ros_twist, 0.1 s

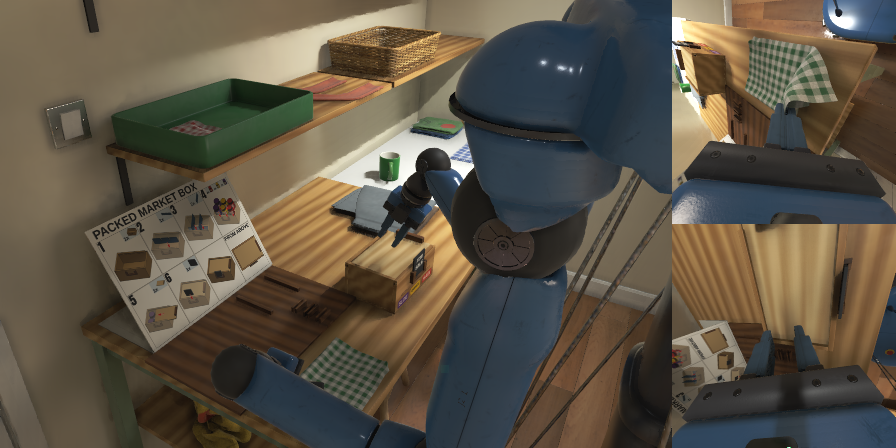R 463 -363 171, 40 0 -91, -91 0 -40, 30. L 420 86 92, 0 -68 -73, 0 73 -68, 2. Base. Camera 3 654 815, 45 -75 -48, -86 -52 0

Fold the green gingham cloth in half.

right_twist: {linear: {x: 0.000, y: 0.000, z: 0.000}, angular: {x: 0.00, y: 0.00, z: 0.00}}
right_gripper: {position: 0.030}
left_twist: {linear: {x: 0.000, y: -0.075, z: 0.042}, angular: {x: 0.55, y: 0.02, z: 0.00}}
left_gripper: {position: 0.002}
cmd_vel: {linear: {x: 0.000, y: 0.000}, angular: {z: 0.00}}
